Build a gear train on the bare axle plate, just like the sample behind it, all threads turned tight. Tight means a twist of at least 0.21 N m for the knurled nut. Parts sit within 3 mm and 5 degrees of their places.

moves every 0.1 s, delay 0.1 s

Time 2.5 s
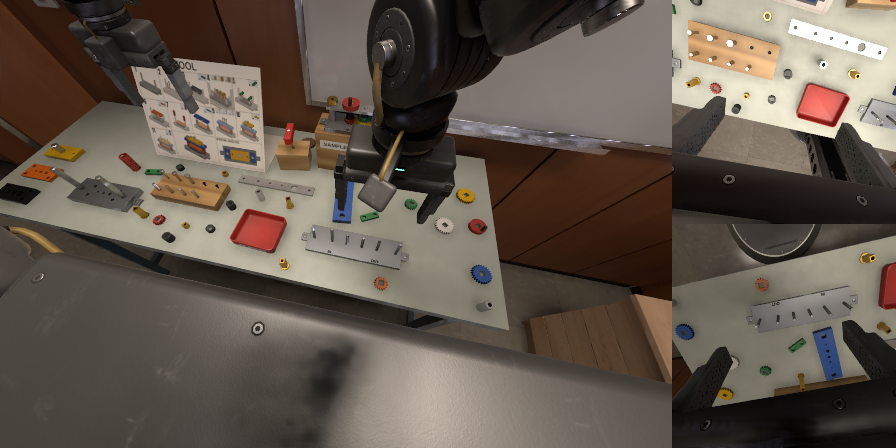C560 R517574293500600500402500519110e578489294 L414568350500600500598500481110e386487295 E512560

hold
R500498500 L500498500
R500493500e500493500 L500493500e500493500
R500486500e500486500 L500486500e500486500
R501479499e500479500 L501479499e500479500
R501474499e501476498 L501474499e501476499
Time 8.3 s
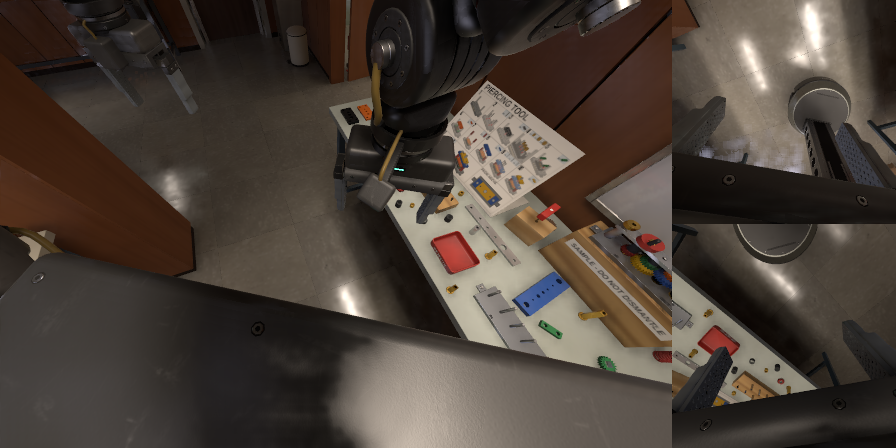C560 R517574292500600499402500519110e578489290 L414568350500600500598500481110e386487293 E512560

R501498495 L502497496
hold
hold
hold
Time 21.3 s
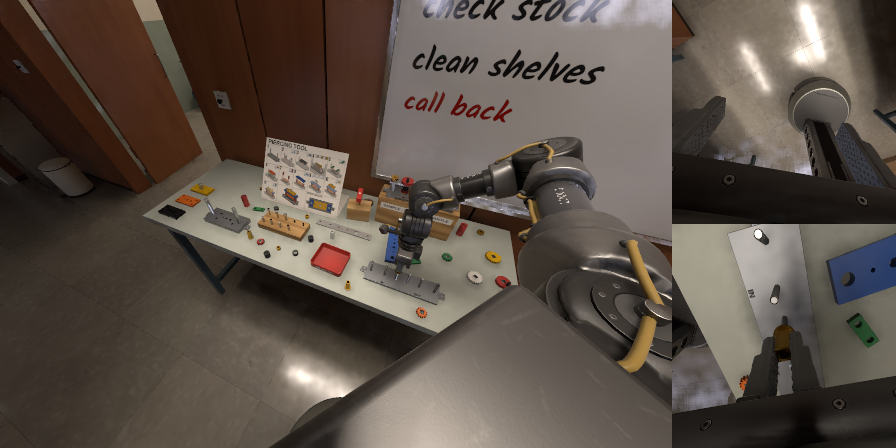C546 R553667353500600500538500593013e602562343 L356574265500600500588500548110e369492204 E472546

hold
hold
R500507500
R500514500
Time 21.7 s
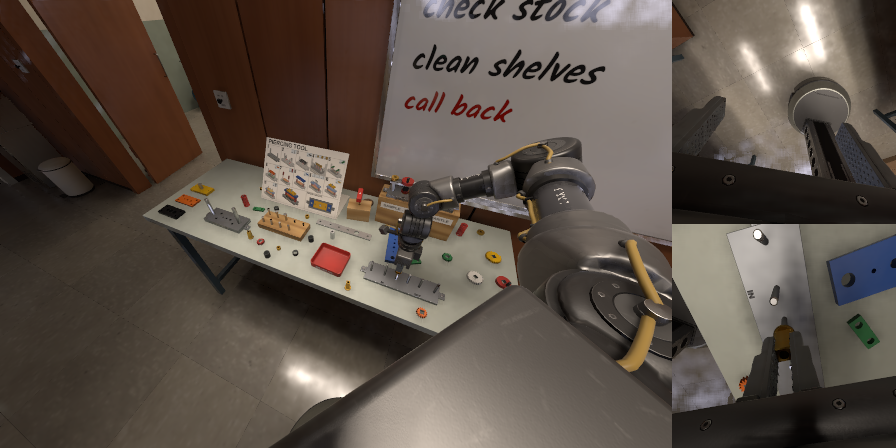C546 R553668353500600500538500593013e602562343 L356574265500600500588500548110e369492204 E472546

R500519500
R500519500
R500518500
R500517500
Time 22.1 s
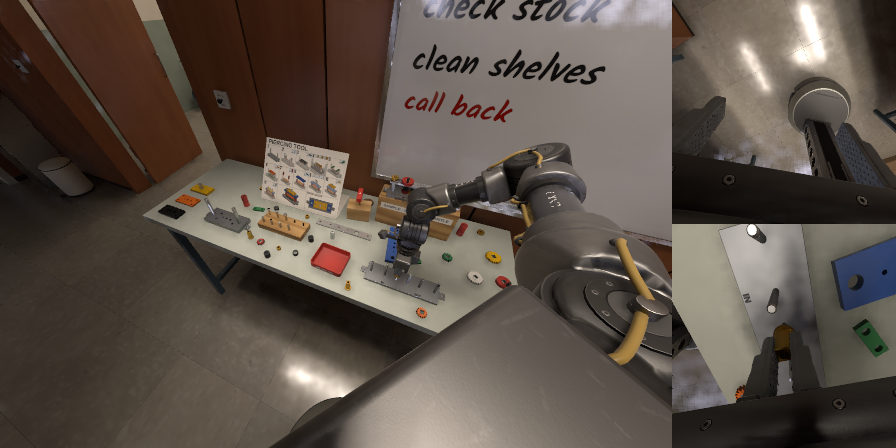C546 R553674353500600500538500592013e600566343 L356574265500600500588500548110e369492203 E472546

R500513500
R500509500
hold
hold
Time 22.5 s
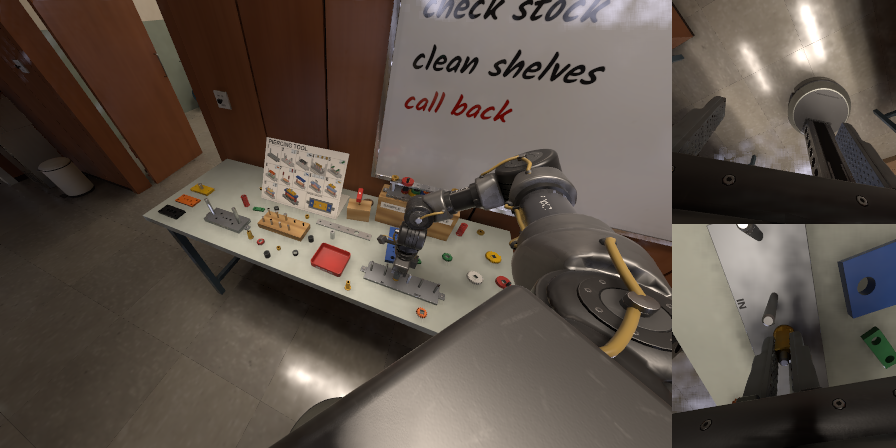C546 R553680353500600500538500593013e599569343 L356574265500600500588500548110e369492204 E472546

hold
R500500500500500500510
hold
hold
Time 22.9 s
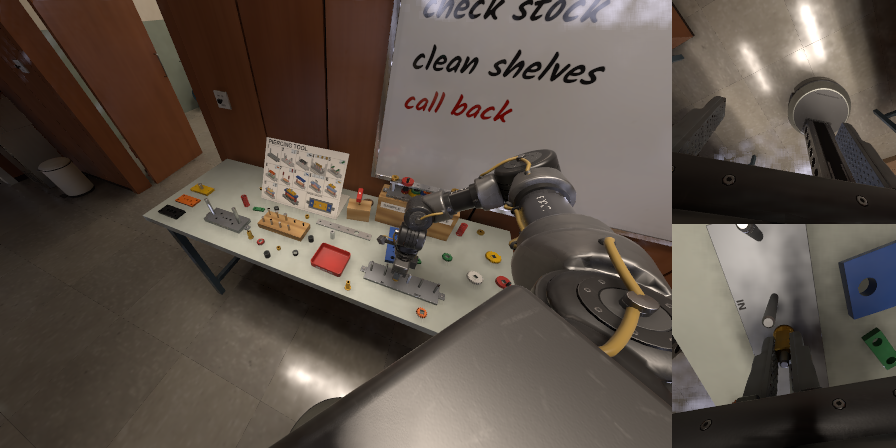C546 R553680353500600500538500593020e599570344 L356574265500600500588500548110e369492204 E472546

hold
R500498499
R500490499
R500478500e504485500
R500464500
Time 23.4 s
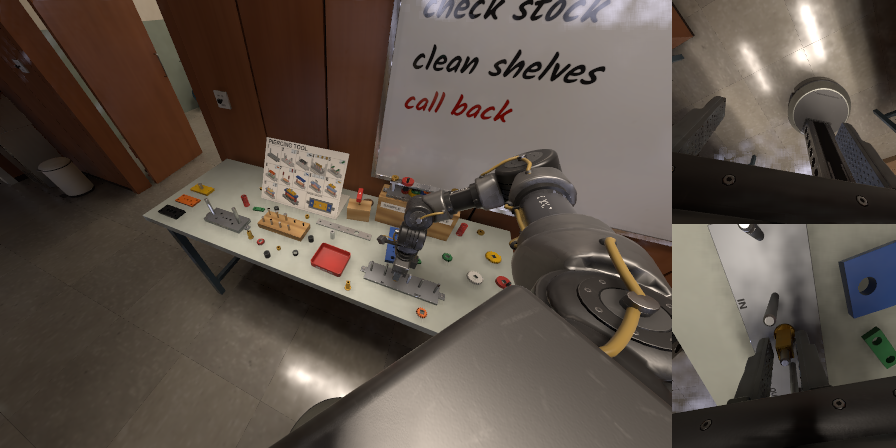C546 R553679353500600500538500593023e599569343 L356574265500600500588500548110e369492203 E472546

R501454501500502500500
R507452508500509500500
R514456517500519500504
R524472529499531500500
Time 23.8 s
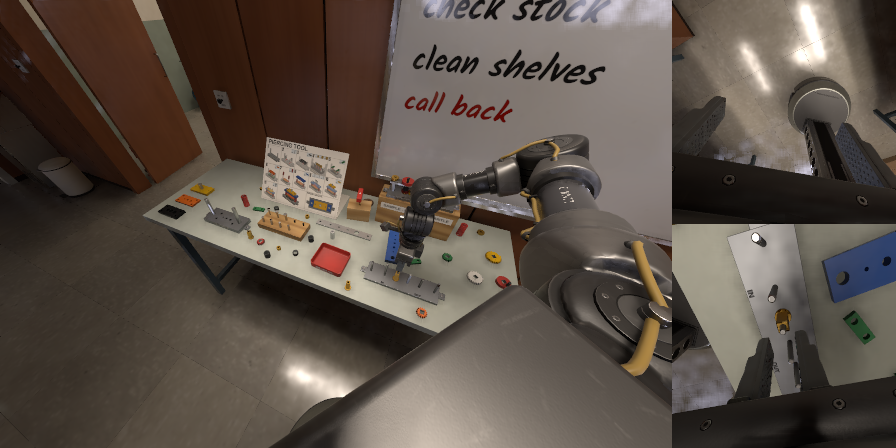C546 R554662354499600501542500591023e604560342 L356574265500600500588500548110e369492204 E472546

R530489538499541500500
R535499543499546499500
R535501543500547499500e501500500
R534501543500547500500e498500501
